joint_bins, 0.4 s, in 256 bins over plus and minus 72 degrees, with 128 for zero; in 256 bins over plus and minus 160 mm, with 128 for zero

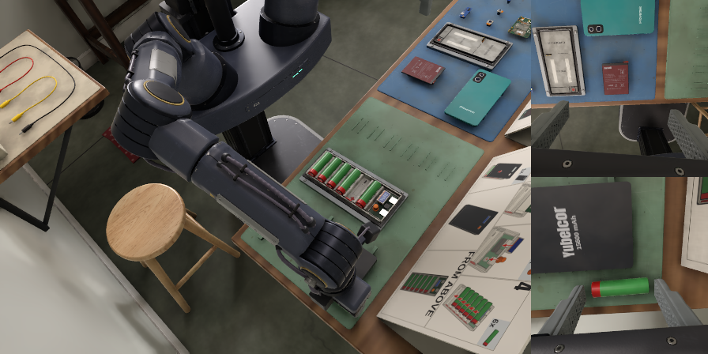R joints 15 64 23 54 -44 69 -86, 641 -264 28, 0 0 -100, 99 16 0, 76. L joints -3 10 -4 101 -21 70 7, 411 279 235, 0 0 -100, 0 -100 0, 110. Torso joints 503. Base. Camera 780 -364 742, -51 20 -84, 63 75 -20

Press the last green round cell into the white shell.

128 128 128 127 128 130 127 122 128 128 128 128 128 128 128 255 128 128 128 128
